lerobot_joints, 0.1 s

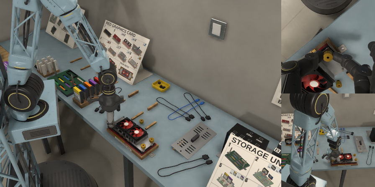R joints 17 12 6 145 -3 23 -84, 417 -69 70, 0 0 -100, 25 97 0, 16, tips 0 -21 176, 30 96 176, 0 18 177, -30 95 176. Torso joints 435. Base. Camera 275 -1038 983, 23 76 -61, 96 -28 0
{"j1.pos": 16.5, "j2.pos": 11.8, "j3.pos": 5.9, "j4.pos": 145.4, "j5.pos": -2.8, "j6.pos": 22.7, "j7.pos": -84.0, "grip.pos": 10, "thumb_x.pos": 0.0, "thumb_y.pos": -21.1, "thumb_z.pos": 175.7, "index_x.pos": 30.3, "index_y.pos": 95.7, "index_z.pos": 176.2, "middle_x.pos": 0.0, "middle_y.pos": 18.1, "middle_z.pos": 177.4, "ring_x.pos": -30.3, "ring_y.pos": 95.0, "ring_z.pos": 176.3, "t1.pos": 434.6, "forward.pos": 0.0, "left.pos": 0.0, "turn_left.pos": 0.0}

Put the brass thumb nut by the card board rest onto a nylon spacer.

{"j1.pos": 11.6, "j2.pos": 11.8, "j3.pos": 0.7, "j4.pos": 145.5, "j5.pos": -0.2, "j6.pos": 22.5, "j7.pos": -63.3, "grip.pos": 1, "thumb_x.pos": 0.0, "thumb_y.pos": -13.8, "thumb_z.pos": 173.1, "index_x.pos": 30.3, "index_y.pos": 96.1, "index_z.pos": 175.7, "middle_x.pos": 0.0, "middle_y.pos": 7.1, "middle_z.pos": 173.7, "ring_x.pos": -30.3, "ring_y.pos": 95.4, "ring_z.pos": 176.3, "t1.pos": 434.5, "forward.pos": 0.0, "left.pos": 0.0, "turn_left.pos": 0.0}
